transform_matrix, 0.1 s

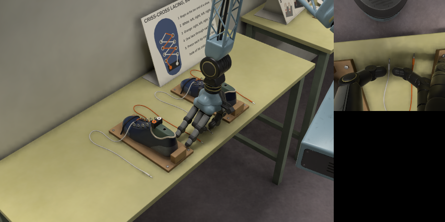R 568 -134 8, 2 8 -100, 34 94 8, 12, tips 0 -19 158, 30 123 158, 0 16 160, -30 123 158. Base. Camera 60 969 1087, 41 -66 -63, -86 -52 -2
matrix: -0.939 0.342 0.025 0.568 0.343 0.936 0.077 -0.134 0.003 0.081 -0.997 0.008; gripper: 0.012; thumb: 0.000 -0.019 0.158; index: 0.030 0.123 0.158; middle: 0.000 0.016 0.160; ring: -0.030 0.123 0.158
base: 0.000 0.000 0.000

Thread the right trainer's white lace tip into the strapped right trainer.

matrix: -0.939 0.342 0.026 0.568 0.343 0.936 0.076 -0.134 0.001 0.081 -0.997 0.001; thumb: 0.000 -0.018 0.158; index: 0.030 0.125 0.156; ring: -0.030 0.125 0.156
